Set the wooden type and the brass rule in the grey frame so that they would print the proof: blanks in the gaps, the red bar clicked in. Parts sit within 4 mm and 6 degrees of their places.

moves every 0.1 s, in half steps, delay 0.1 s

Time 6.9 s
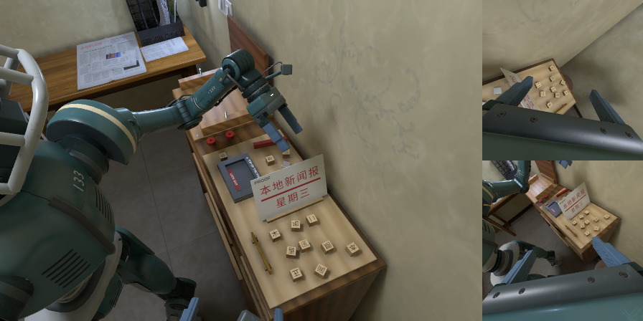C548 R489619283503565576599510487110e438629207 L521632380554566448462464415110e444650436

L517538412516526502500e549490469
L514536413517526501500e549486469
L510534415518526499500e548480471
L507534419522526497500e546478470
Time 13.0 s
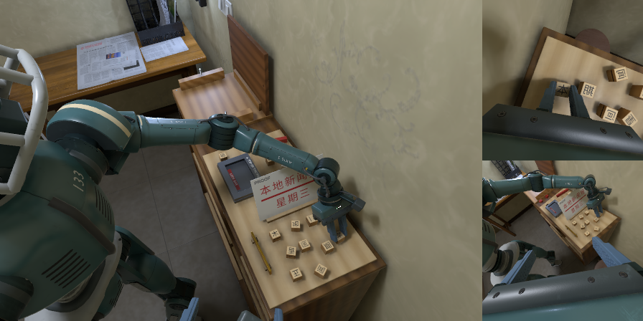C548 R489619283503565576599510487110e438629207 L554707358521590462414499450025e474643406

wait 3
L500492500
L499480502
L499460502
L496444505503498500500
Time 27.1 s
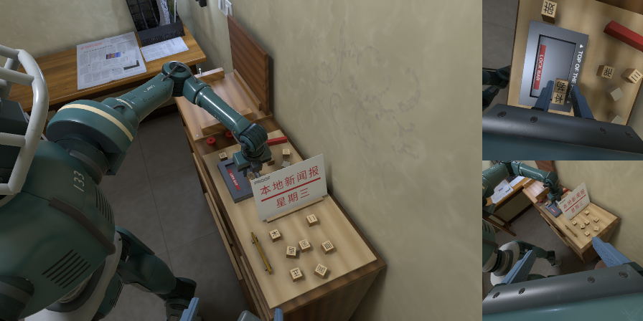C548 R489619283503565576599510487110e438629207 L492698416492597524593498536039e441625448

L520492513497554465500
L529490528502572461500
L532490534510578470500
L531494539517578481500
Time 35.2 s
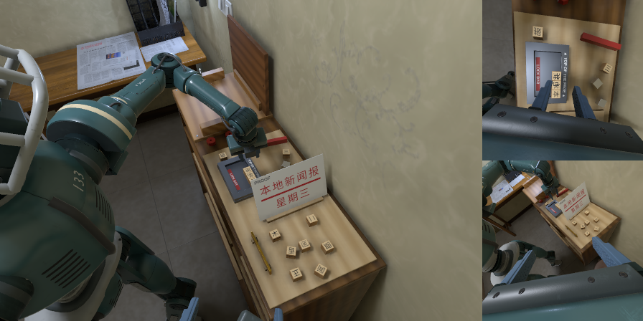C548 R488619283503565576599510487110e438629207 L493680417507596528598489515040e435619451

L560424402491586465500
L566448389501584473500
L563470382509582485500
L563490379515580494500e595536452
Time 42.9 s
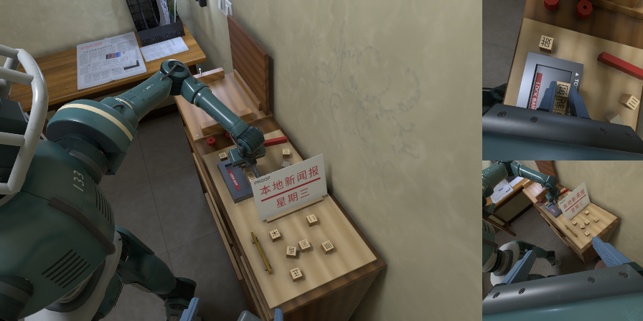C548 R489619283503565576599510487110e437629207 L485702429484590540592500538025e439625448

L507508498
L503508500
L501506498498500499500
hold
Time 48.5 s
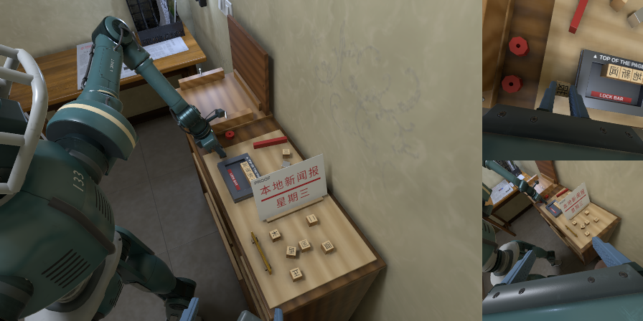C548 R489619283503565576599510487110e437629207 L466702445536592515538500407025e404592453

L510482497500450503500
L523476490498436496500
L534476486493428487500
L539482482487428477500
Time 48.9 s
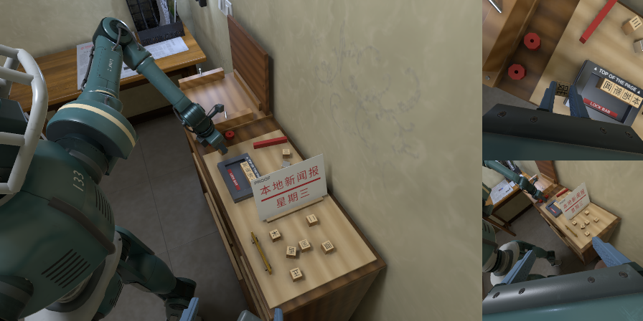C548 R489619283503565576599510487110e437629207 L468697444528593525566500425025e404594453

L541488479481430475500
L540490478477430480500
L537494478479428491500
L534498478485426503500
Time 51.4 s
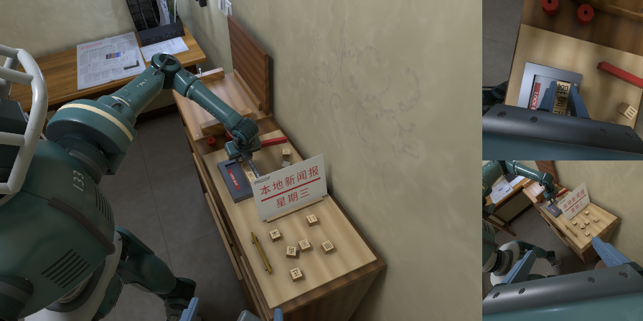C548 R489619283503565576599510487110e437629207 L483702434486593535592499539025e433620451

L503508502
L502508501
L502506501
hold
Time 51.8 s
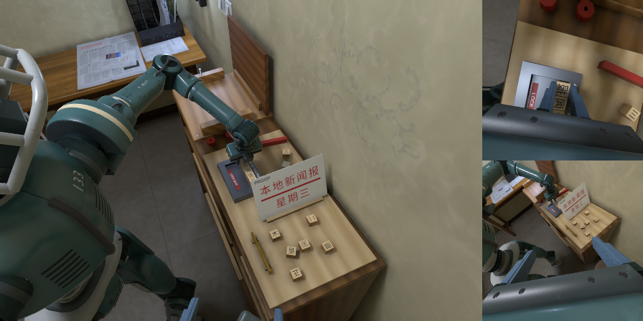C548 R488619283503565576599510487110e437629207 L484704434486593534592499539025e434621451

hold
L502502501498500499510
L502502501498500499505
hold
hold
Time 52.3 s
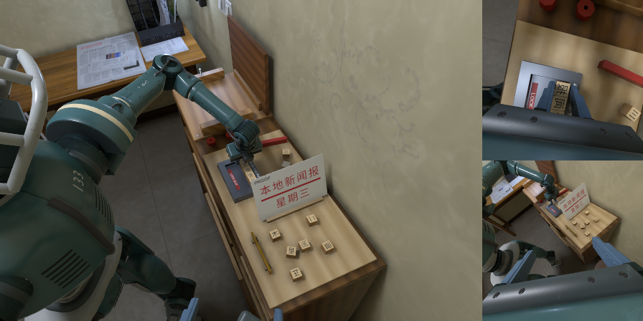C548 R489619283503565576599510487110e437629207 L484704434486593534592499539031e434621451

L498496499
L498488499
L500476500
L500462500
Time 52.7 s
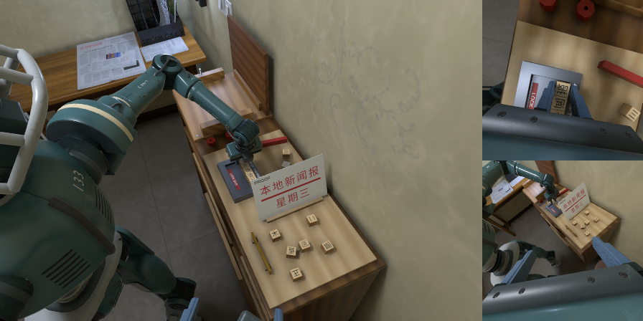C548 R489619283503565576599510487110e437629207 L484703434486593534592499539030e433621451

L504446495496510495496
L508430486490526487500
L513422470486546479500
L517420452484566472500
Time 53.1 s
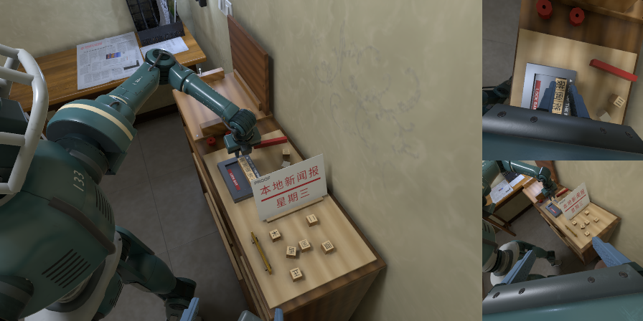C548 R489619283503565576599510487110e437629207 L484693433493595532595496531026e428616453

L519426436487578475500
L519432423492582481500
L518442415497582490500
L516452411503580502500
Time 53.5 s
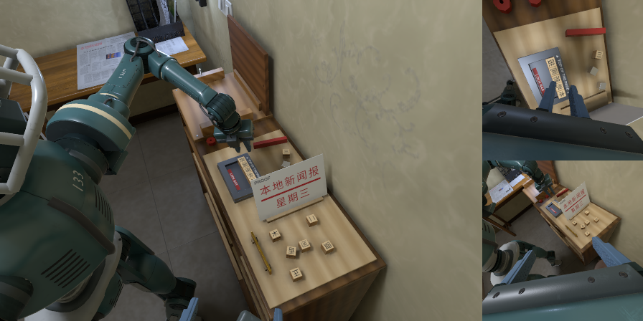C548 R488619283503565576599510487110e437629207 L488677420523595518596480480026e418608455

L514462407508578509500
L511470405510578510500
L512478403511578509500
L513486401511580506500e585536472
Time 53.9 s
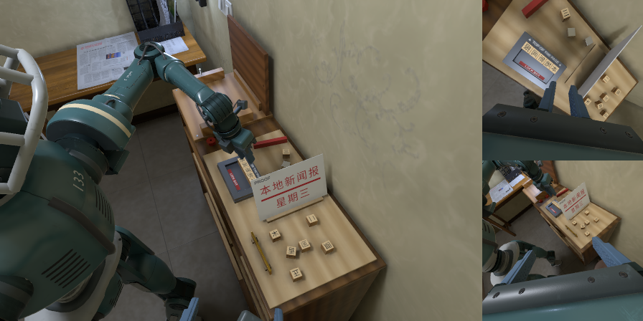C548 R489619283503565576599510487110e438629207 L491668401527596508570486430026e427613453

L514496400513580503500e587530466
L514504400514578498500e585530459
L513518401514578495500
L513530404513578493500
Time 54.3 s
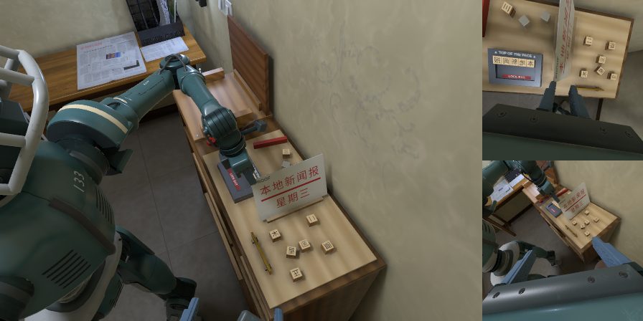C548 R489619283503565576599510487110e438629207 L494667380527596501520495402026e445620446

L511546410512578491500
L510558419510578490500
L507572432509578492500
L504582445502580497500
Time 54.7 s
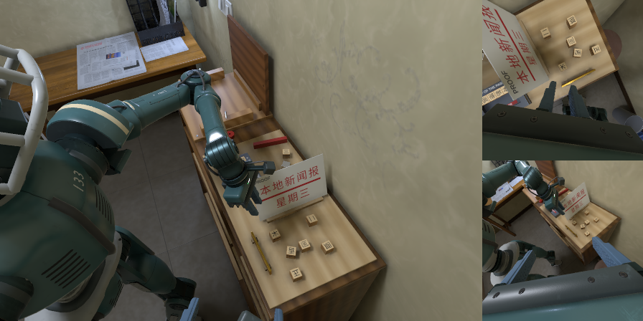C548 R489619283503565576599510487110e438629207 L496676361531595493464505407026e457628436

L500586457496580502500
L498586470490578503500
L496572482488566503500
L496550492486546502500e487502510
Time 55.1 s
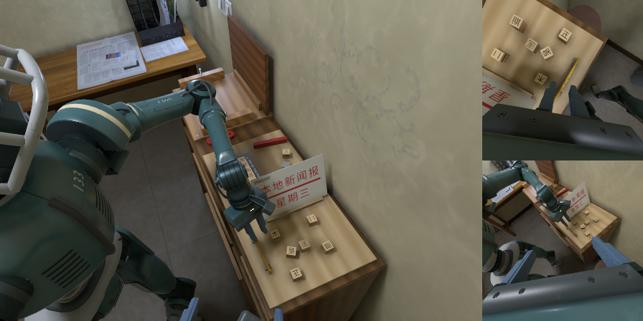C548 R489619283503565576599510487110e438629207 L497693351523594476419505441026e458634434

L497526498489526501500
L500510500494512501500
hold
hold
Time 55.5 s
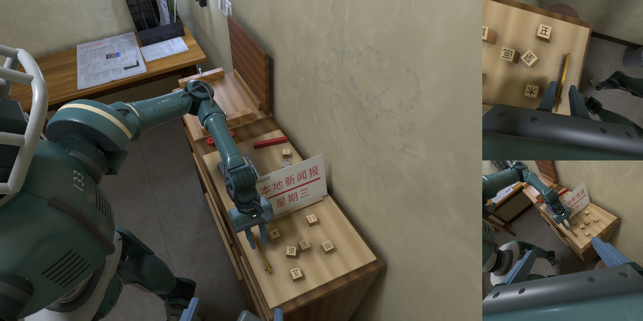C548 R489619283503565576599510487110e438629207 L496700350515593465408500461026e456635435

hold
L500510497
L501522493
L503532490
L504534488
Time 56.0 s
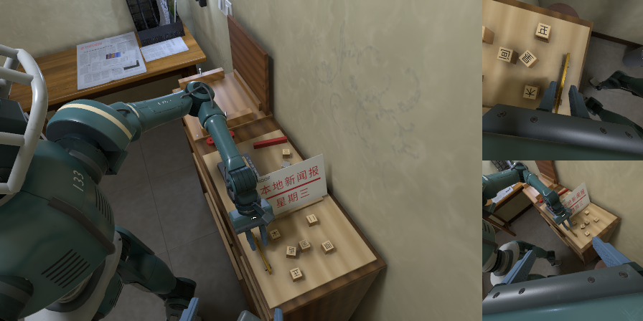C548 R488619283503565576599510487110e437629207 L496702350515593465408500462026e457636434

L503528490
L502520494
L502510497
hold
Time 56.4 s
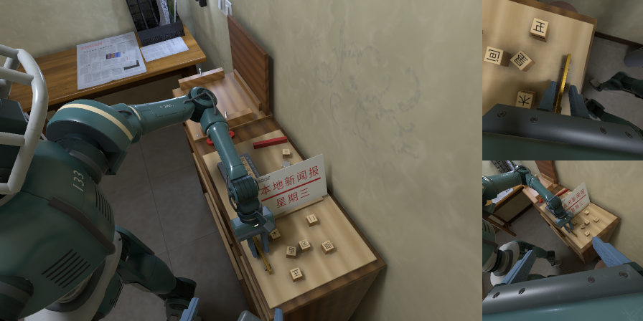C548 R489619283503565576599510487110e437629207 L497708348515593465408500462026e458639432

hold
L500500500499500502474
hold
hold
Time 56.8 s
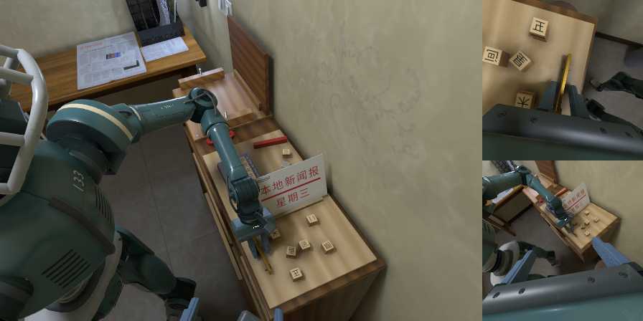C548 R489619283503565576599510487110e437629207 L497709347514593465408500462025e458639432

hold
hold
hold
hold
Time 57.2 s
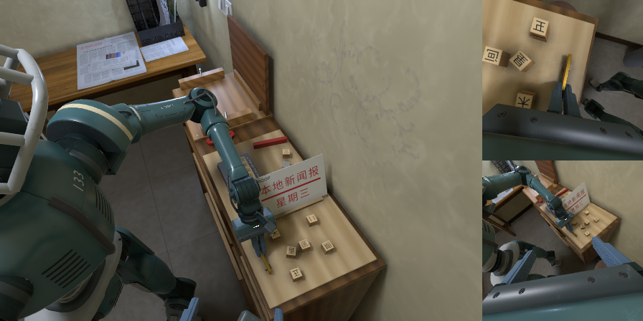C548 R489619283503565576599510487110e438629207 L498709347514593465408500461005e458639432

hold
L500490500
L500478500
L500456500
L500438503504500498500
L501416508508498493500
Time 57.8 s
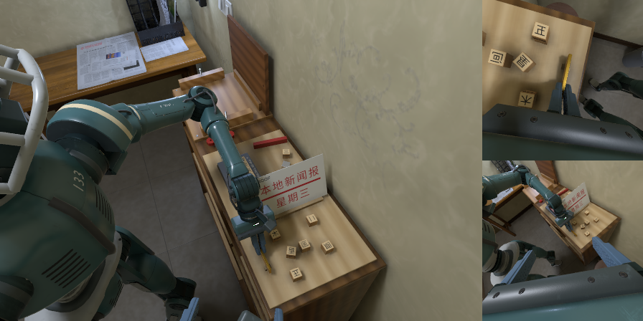C548 R489619283503565576599510487110e437629207 L497704347514593465408499462005e458637433

L502398517513496487500
L500388533521496483500
L496384548528496484500e504446511
L491390567531494489500e497440518
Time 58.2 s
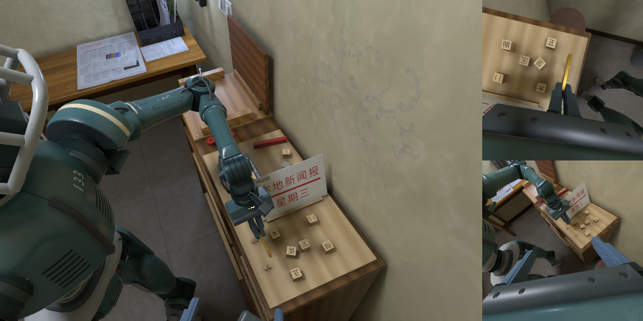C548 R489619283503565576599510487110e438629207 L497684351522594474409511460005e458630435

L488400584532494494500
L483418601527496501500
L477434611521498506500
L474456622514498508500
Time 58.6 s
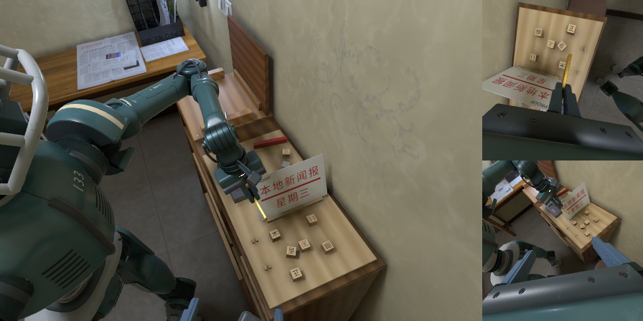C548 R489619283503564576599510487110e438629207 L495663368528596495411524461005e454619440

L472478628511498509500
L472504628511498506500
L473528623509500505500
L476554613
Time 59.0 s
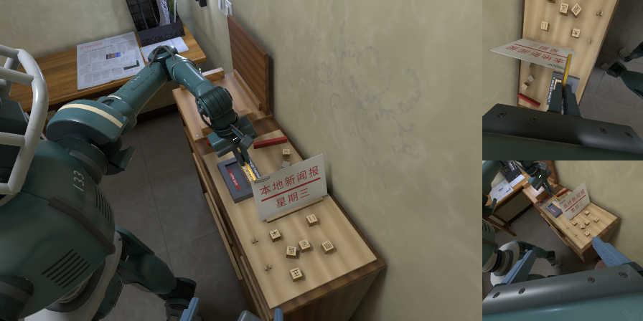C548 R489619283503564576599510487110e438629207 L489658393523597503411523461005e433613452

L480574598497500500500
L483594575484500501500
L486606555470504502500e440486502
L488608531459506504500e470498500
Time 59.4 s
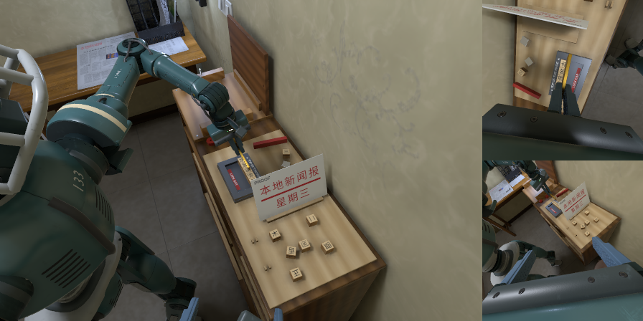C548 R488619283503564576599510487110e438629207 L484673414522598500410520461005e412608455

L492600514455504506500
L493576502461504508500
L498548496472504506500
L501520496485502503500
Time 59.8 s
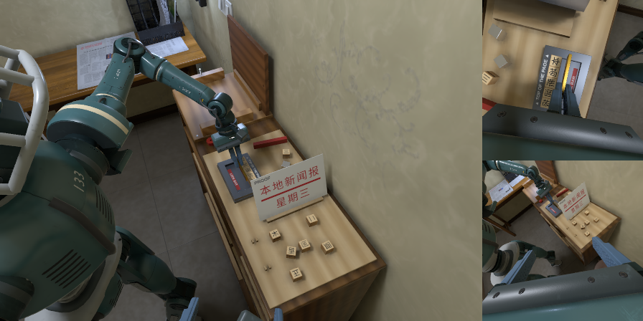C548 R489619283503565576599510487110e438629207 L482694418517594471408505460005e410608455

hold
hold
hold
hold
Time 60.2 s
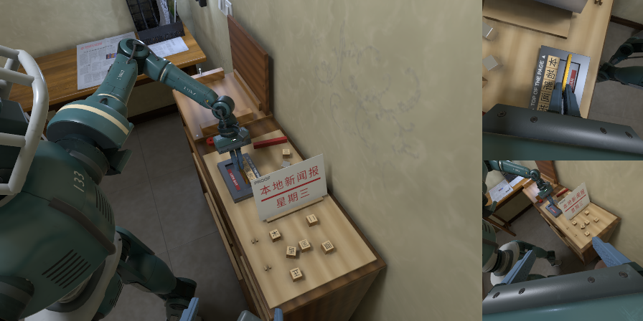C548 R489619283503565576599510487110e438629207 L482696418516592465408501461005e411609455

L498510499497500498500
L498520499492500497500
L497526500490502497500
L499524502491502495500
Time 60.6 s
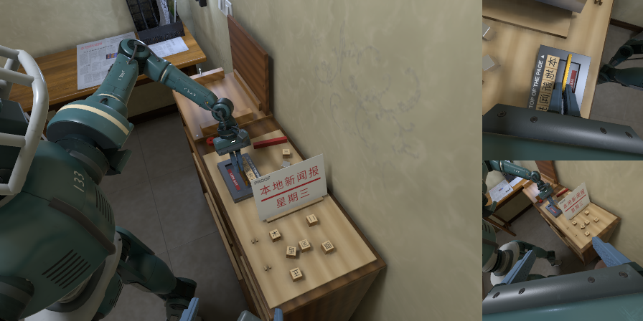C548 R489619283503565576599510487110e438629207 L482699418517591462408501461005e412610455

L500518500
L499510502
L498504503
L498502506502498501500
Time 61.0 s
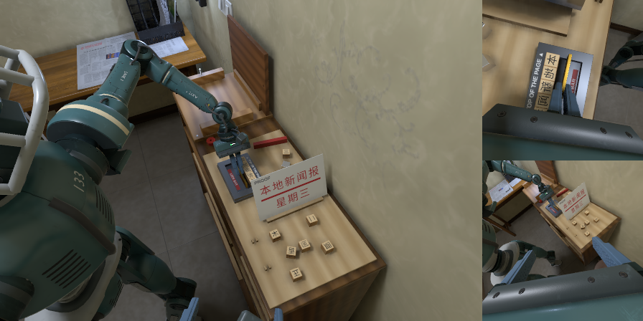C548 R489619283503565576599510487110e438629207 L482703418518589459408501462005e413610455

L499502504503498502500
L500502503506500502500
L499506502508500503500
L500510500508500503500
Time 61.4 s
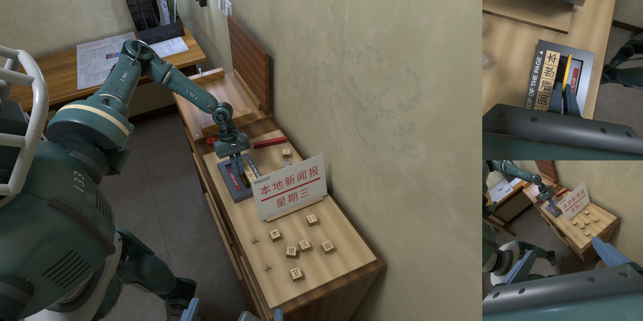C548 R489619283503565576599510487110e438629207 L482703418517591462408501461005e413610455

L500512500506500502500
L500512500
hold
L499502502
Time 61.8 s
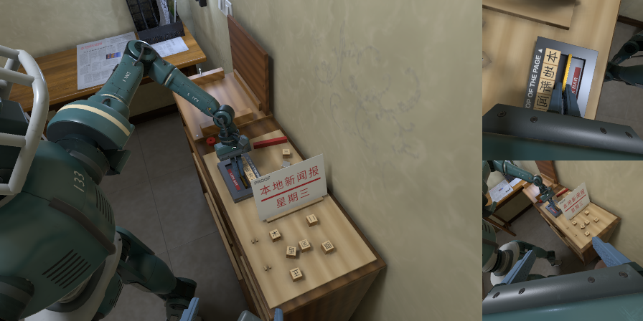C548 R489619283503565576599510487110e438629207 L482706418516592465408501461005e415611455

hold
hold
L500502500500500500510
L500502500500500500507
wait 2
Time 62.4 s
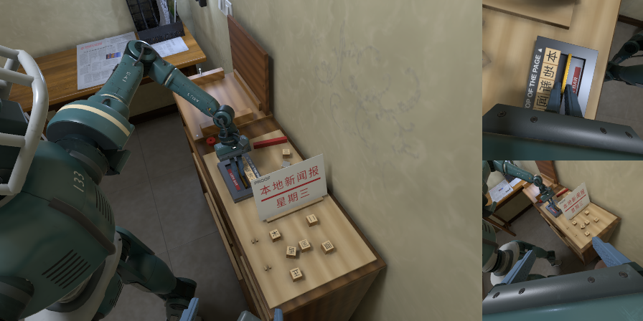C548 R489619283503565576599510487110e438629207 L482706418516592465408501461013e415611455

L500494500
L500486500
L500478500
L500474500
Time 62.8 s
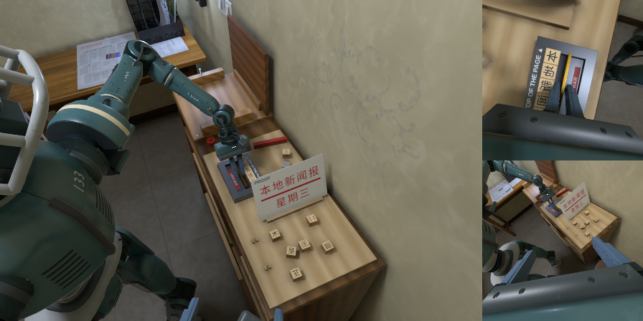C548 R489619283503565576599510487110e438629207 L482705418516592465408501461012e415611455

L491478498500500500488
L478488496
L472500494
L478512493
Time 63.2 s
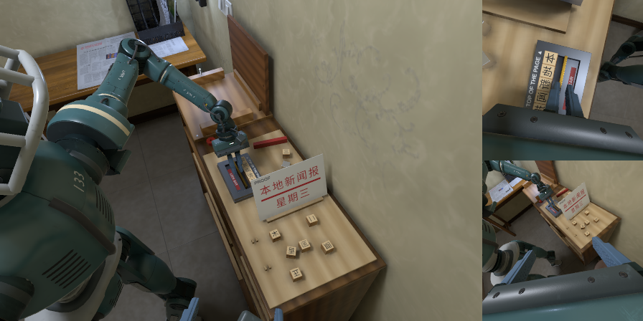C548 R489619283503565576599510487110e438629207 L480700418516592465408501461012e411609455

L490522497
L498528499
L506524502
L509518505
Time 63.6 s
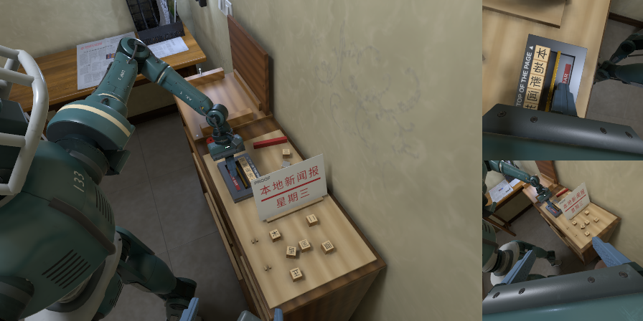C548 R489619283503565576599510487110e438629207 L477704417516592465408501461000e412609455

L514510505
L518504506
L518500506
L517498508
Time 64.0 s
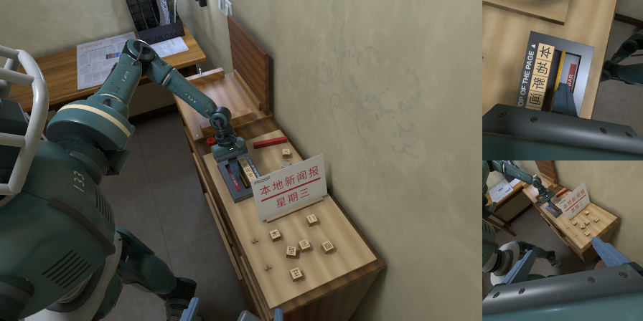C548 R488619283503565576599510487110e438629207 L480707418516592465408501461000e415610455

L514500505
hold
L502500501
hold
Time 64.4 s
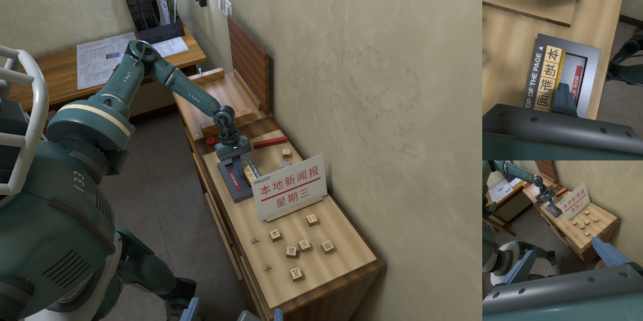C548 R489619283503565576599510487110e438629207 L482707419516592465408501461000e416611455

hold
L496494499
L491486498
L491480498
L498476499
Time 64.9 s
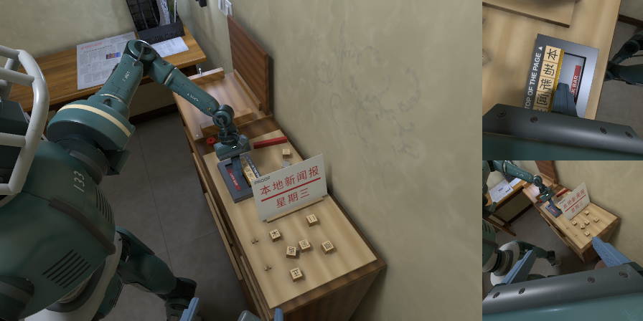C548 R489619283503565576599510487110e438629207 L481705419516592465408501461000e415610455

L506464502
L516456505503496500540
L552464515512482497500
L589482528521464496500
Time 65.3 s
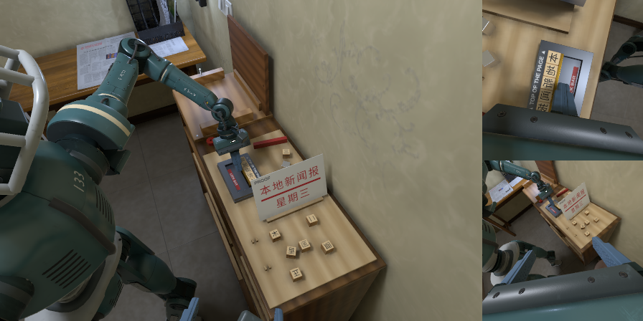C548 R489619283503565576599510487110e438629207 L482698419517592466408502460003e412609455

L614496535519442495500
L622504539512426491500
L618512533496422492500
L606518526482426494500
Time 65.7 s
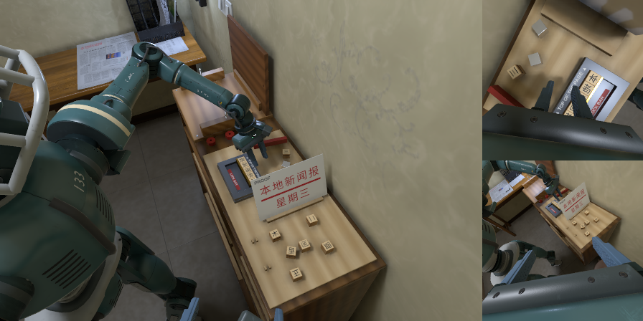C548 R489619283503565576599510487110e438629207 L504696426529595486429511430039e423613454

L574522519478444496500e550518488
L543520510481466498500
L519510505490484497500
hold
